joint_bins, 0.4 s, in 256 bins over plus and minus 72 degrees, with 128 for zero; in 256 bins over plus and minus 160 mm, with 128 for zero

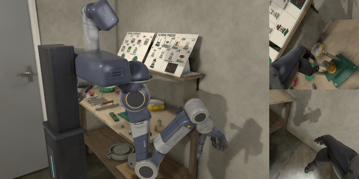R joints 33 13 16 129 26 -114 -33, 341 -355 163, 0 0 -100, 100 0 0, 96, tips 15 -12 123, 21 106 124, 4 106 125, -13 107 122, -28 104 102. L joints 76 57 -56 94 56 -75 -20, 519 439 216, 16 18 -97, -96 26 -11, 11, tips 15 -27 125, 16 -61 125, 7 -45 63, -10 -43 56, -22 -42 51. Torso joints 559. Base. Camera -364 -814 656, 57 77 -28, 80 -60 -1

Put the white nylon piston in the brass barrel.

128 128 128 128 128 128 128 255 128 128 128 128 128 128 128 128 128 128 128 128 128 128 128 130 120 124 127 123 133 124 0 129 128 128 128 128 128 128 128 128 128 128 128 128 128 128 128 128 128 128
